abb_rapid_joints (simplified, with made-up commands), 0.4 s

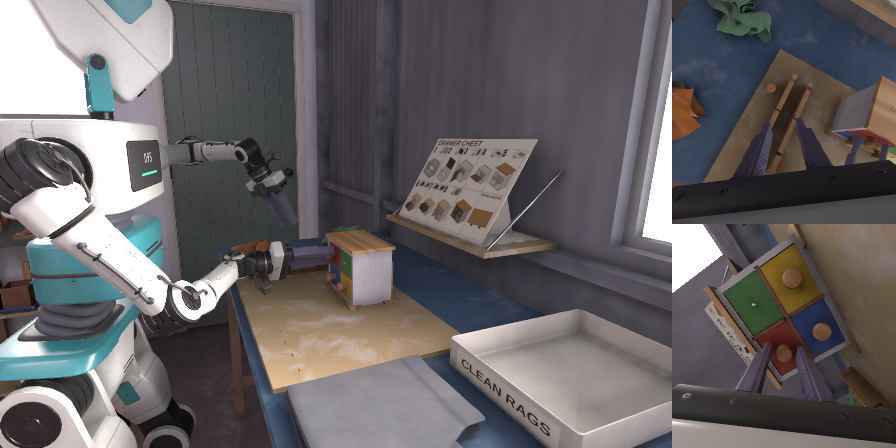R joints 32 -10 -78 72 -61 -64 41, 551 175 118, 98 20 0, -13 63 -76, 40. L joints 97 80 -93 130 67 -81 -81, 449 363 182, 45 14 -88, 68 -69 24, 40. Torso joints 367. Base. Camera 411 -871 448, 15 96 -22, 99 -16 0
T_ROB_R: MoveAbsJ [32.2,-10.4,-77.6,71.6,-61.3,-63.8,41.1], v10, fine, tool0;
T_ROB_R: g_MoveTo 40.5;
T_ROB_L: MoveAbsJ [96.7,79.9,-93.3,129.5,67.2,-80.9,-80.7], v10, fine, tool0;
T_ROB_L: g_MoveTo 40.0;
Set_torso [367.4];
Set_base [0.0,0.0,0.0];

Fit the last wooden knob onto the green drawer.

T_ROB_R: MoveAbsJ [31.5,-10.1,-77.8,72.7,-61.6,-64.4,40.8], v20, fine, tool0;
T_ROB_R: g_MoveTo 40.3;
T_ROB_L: MoveAbsJ [96.4,79.4,-93.2,127.4,68.5,-80.6,-80.1], v30, fine, tool0;
T_ROB_L: g_MoveTo 52.0;
Set_base [0.0,0.1,0.0];
